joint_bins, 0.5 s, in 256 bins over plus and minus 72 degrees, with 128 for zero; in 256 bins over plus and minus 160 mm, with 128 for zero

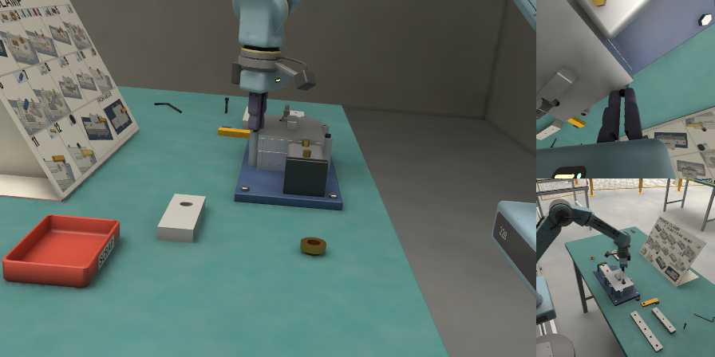R joints 5 38 -5 91 -12 60 -3, 613 -80 90, 1 0 -100, 41 91 0, 7. Torso joints 506. Base. Camera 571 902 317, 1 -95 -31, -100 -4 8

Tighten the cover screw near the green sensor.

111 131 100 127 149 131 221 0 128 128 128 128
